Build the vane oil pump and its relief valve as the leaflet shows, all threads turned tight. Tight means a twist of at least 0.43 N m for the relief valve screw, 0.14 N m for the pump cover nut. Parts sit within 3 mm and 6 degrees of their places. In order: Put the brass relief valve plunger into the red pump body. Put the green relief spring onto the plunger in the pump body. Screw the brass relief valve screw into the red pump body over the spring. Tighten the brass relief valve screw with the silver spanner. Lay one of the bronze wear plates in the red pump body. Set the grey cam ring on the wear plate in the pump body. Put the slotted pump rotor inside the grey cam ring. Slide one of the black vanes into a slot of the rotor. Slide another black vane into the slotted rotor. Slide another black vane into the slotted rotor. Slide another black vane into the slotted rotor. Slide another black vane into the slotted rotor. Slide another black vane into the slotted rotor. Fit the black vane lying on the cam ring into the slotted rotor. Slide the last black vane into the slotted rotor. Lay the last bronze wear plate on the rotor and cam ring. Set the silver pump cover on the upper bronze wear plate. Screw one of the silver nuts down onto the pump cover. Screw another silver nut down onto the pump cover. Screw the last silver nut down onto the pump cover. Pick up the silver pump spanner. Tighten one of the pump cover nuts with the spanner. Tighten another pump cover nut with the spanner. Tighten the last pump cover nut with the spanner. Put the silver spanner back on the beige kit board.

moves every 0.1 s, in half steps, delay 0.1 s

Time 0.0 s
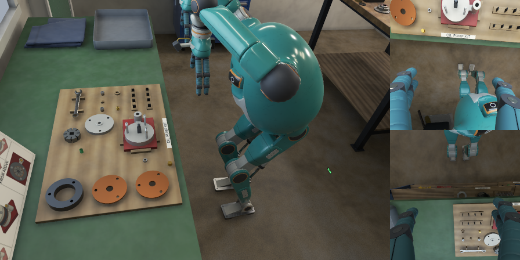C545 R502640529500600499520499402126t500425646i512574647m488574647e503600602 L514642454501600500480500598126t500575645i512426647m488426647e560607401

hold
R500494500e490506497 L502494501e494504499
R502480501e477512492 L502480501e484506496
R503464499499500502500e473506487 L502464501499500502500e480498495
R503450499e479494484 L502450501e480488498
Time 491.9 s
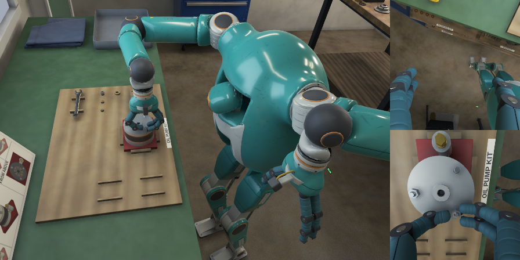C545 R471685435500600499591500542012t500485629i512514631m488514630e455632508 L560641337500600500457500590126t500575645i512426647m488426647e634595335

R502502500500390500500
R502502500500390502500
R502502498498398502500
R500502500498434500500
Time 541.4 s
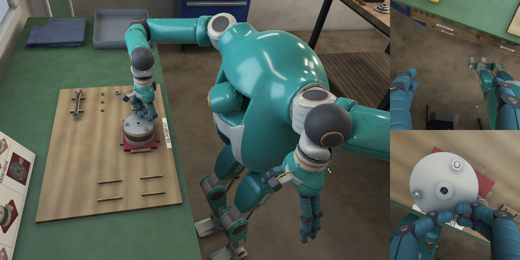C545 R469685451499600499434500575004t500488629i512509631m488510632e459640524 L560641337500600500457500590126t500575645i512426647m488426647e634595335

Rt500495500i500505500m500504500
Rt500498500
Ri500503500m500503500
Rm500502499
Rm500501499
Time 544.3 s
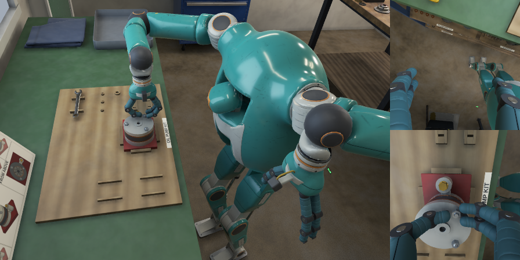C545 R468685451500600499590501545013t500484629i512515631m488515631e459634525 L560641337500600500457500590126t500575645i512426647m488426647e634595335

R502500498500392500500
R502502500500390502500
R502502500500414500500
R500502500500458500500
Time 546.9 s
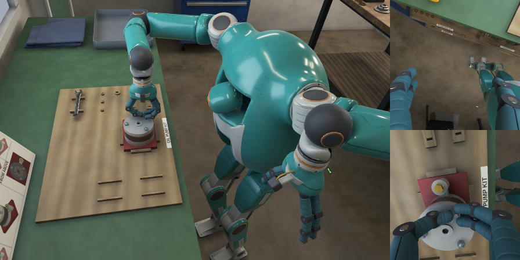C545 R468685451499600500599501488002t500489629i512507631m488509631e459635525 L560641337500600500457500590126t500575645i512426647m488426647e634595335

R499500504498604500500
R499500504500606498500
R499500504500606498500
R501500504500606500500
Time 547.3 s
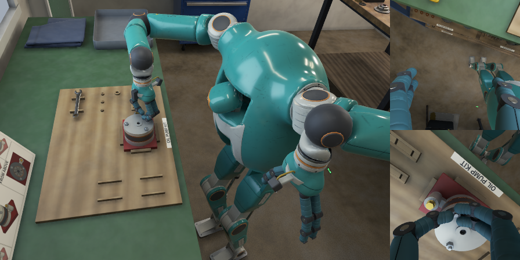C545 R469685452500600499563499422001t500489629i512507631m488509632e459636526 L560641337500600500457500590126t500575645i512426647m488426647e634595335

R501500504500606500500
R500500502500604498500
R500500502500604498500t500505498m500492495
R500500502500606500500
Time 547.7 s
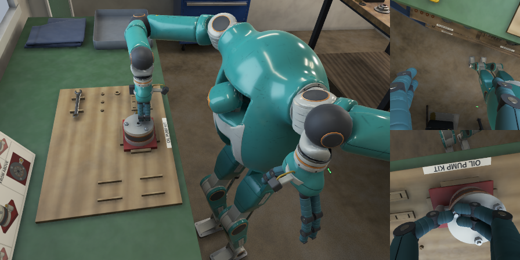C545 R469685452500600499491499400001t500489629i512507631m488509632e459637526 L560641337500600500457500590126t500575645i512426647m488426647e634595335

R502500502500606500500e500498498
R502500502500604500500
R502500502500604498500
R502500502500606498500
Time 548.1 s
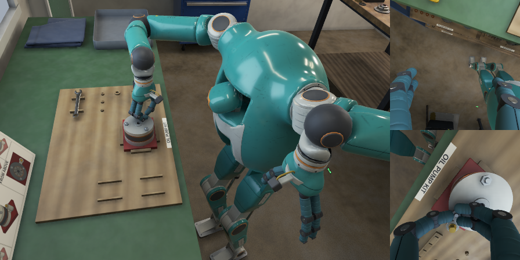C545 R469685452499600499424499435001t500489629i512507631m488509632e459638525 L560641337500600500457500590126t500575645i512426647m488426647e634595335

R500500500500606498500
R500500500500606500500
R500500500500606500500
R500500500500606498500
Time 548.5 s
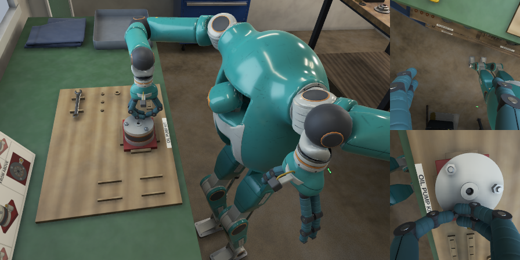C545 R469685451499600499400499507001t500489630i512507631m488509632e459640524 L560641337500600500457500590126t500575645i512426647m488426647e634595335

R500500500500606498500
R500500500500582500500
R502500500500540500500
R502500502500512500500
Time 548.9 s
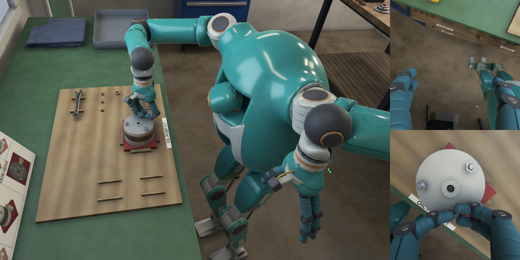C545 R469685451499600499419500559001t500489630i512507631m488509632e459641524 L560641337500600500457500590126t500575645i512426647m488426647e634595335

Rt500504498m500492494
Rt500505498i500494496
Rt500502499i500497498m500496497
Rt500501500i500500501m500500501
Rt500498500i500502500m500502500
Rt500497500i500503500m500503500
Rt500495500i500505500m500505500
Rt500492500i500511500m500508500
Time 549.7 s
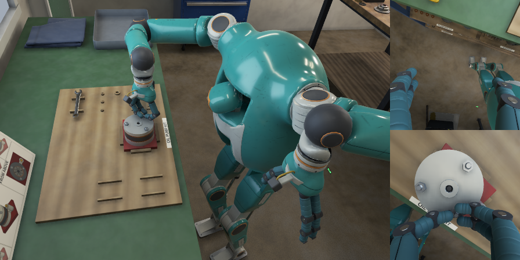C545 R469685451499600499420500560005t500487630i512509632m488511632e459641524 L560641337500600500457500590126t500575645i512426647m488426647e634595335

R500500500t500494500i500512499m500507499
Ri500510499
Ri500503499m500502499
Ri500499500
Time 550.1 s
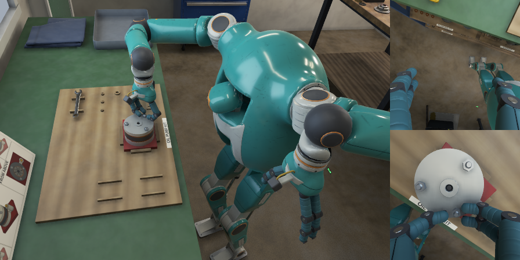C545 R469685451499600499420500560021t500481630i512520631m488518631e459641524 L560641337500600500457500590126t500575645i512426647m488426647e634595335

R500488500e496482501
R500466500e492456501
R500460500e494454501
hold
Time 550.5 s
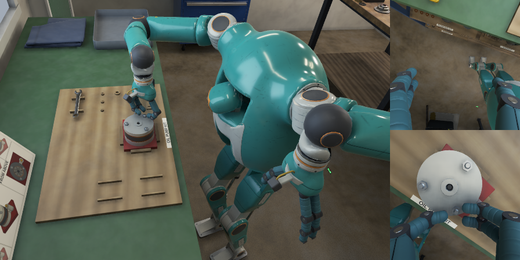C545 R469681451499600499420500560020t500480630i512518631m488518631e458634524 L560641337500600500457500590126t500575645i512426647m488426647e634595335

R500496500
hold
hold
R472488513500490500500i500501500m500501500
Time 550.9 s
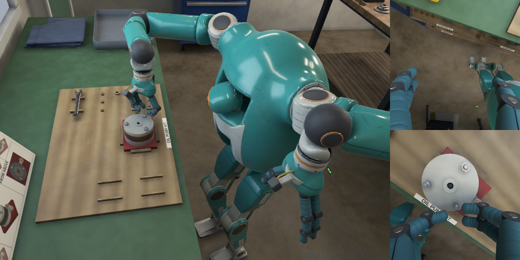C545 R469679451499600499420500560020t500480630i512518631m488518631e458634524 L560641337500600500457500590126t500575645i512426647m488426647e634595335

R442478526500480500500
R417490539500474500500
R406512543500468500500
R398524546500466500500
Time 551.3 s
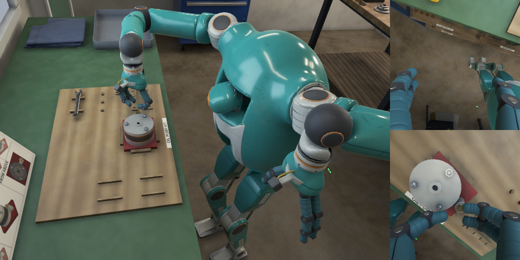C545 R456677457500600499412500547021t500480630i512519631m488519631e461631532 L560641337500600500457500590126t500575645i512426647m488426647e634595335

R398526544500464500500
R398528544500464502500
R398530546500464502500
R398528546500466502500
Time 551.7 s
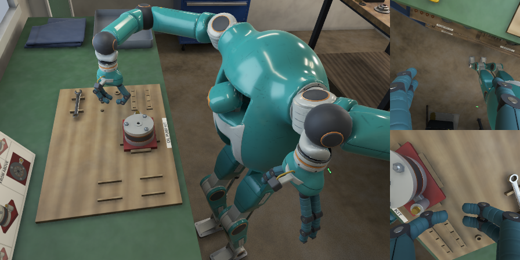C545 R434683467500600499403500523021t500480630i512519631m488519631e463632536 L560641337500600500457500590126t500575645i512426647m488426647e634595335

R398528544500466502500
R400528544500464502500
R400528544500464502500
R406528541500468502500
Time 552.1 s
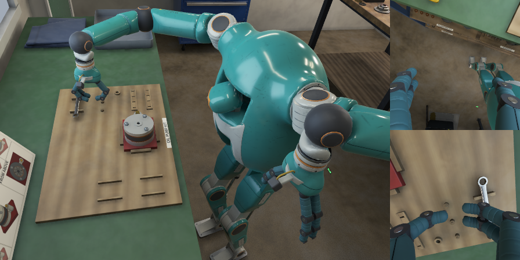C545 R412689477500600500400500498021t500480630i512519631m488519631e461634532 L560641337500600500457500590126t500575645i512426647m488426647e634595335

R415528535500470502500
R449518521500480502500
R481506507
hold
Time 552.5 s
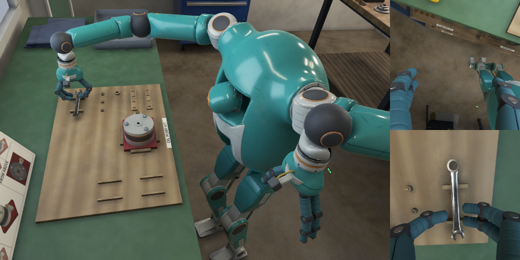C545 R398694483500600500402500481021t500480630i512519631m488519631e459635526 L560641337500600500457500590126t500575645i512426647m488426647e634595335

R502500498
hold
hold
hold
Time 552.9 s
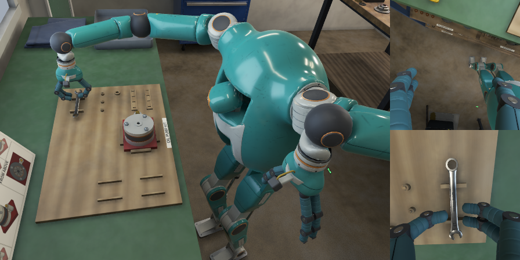C545 R398694483499600500402499481021t500480630i512519631m488519631e459635526 L560641337500600500457500590126t500575645i512426647m488426647e634595335

R500500498
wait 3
R500522502
R501542504500500498500
R500546502
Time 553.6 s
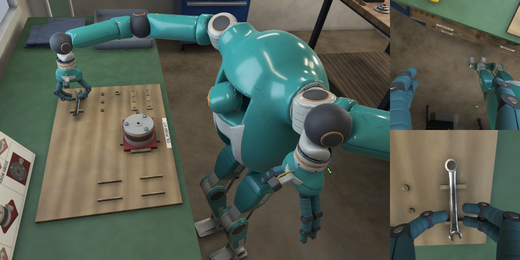C545 R398697483499600500402499481021t500480630i512519631m488519631e459638526 L560641337500600500457500590126t500575645i512426647m488426647e634595335

R500532500e500508498
R500516500
R500504500
hold
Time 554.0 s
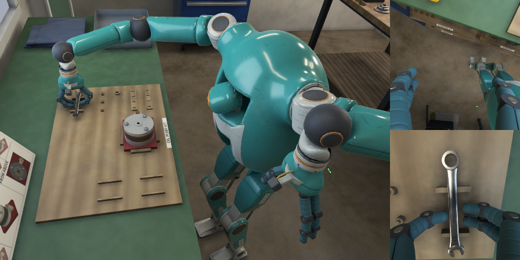C545 R398703483500600500402500480021t500480630i512519631m488519631e459639525 L560641337500600500457500590126t500575645i512426647m488426647e634595335

hold
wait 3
R500498502
hold
hold
